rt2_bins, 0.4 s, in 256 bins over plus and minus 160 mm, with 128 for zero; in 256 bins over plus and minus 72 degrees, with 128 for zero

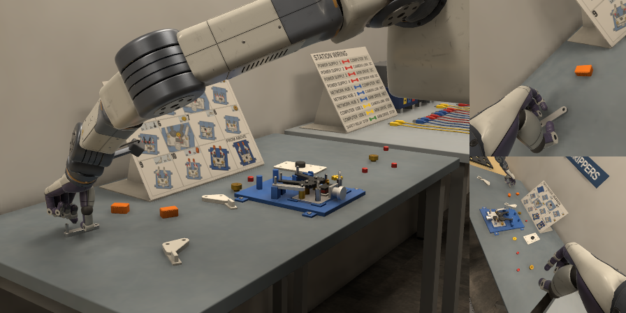R 341 -500 1131, 0 0 -100, 82 57 0, 8, tips 15 30 125, 15 64 126, 6 44 74, -10 40 66, -21 39 59. L 623 407 810, 5 -1 -100, -99 9 -5, 13, tips 18 -27 107, 17 -67 108, 6 -43 74, -10 -40 66, -22 -39 59. Base. Camera -401 1024 1233, 67 -70 -24, -72 -69 -2

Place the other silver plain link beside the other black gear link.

0 128 128 128 128 128 128 232 128 128 128 128 128 128 128 128 128 128 128 128 128 128 128 128 128 119 128 128 128 221 128 128 128 128 128 128 128 128 128 128 128 128 128 128 128 128 128 128
